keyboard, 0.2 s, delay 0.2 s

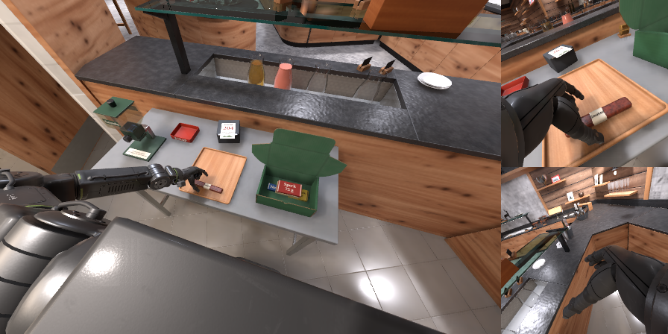R 486 57 223, 17 57 81, 96 10 -27, 81, tips 13 -10 103, 18 89 104, 3 90 105, -11 90 102, -24 88 86. L -214 648 359, 37 92 -12, -33 0 -95, 48, tips 13 2 105, 12 -80 105, 6 -36 62, -8 -33 55, -18 -33 50. Base. Head 17 56. Camera 1503, 0 83 56, 100 0 0

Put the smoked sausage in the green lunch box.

L> d7 f12 e1 x8 thumb -1 -8 0 index 0 6 0
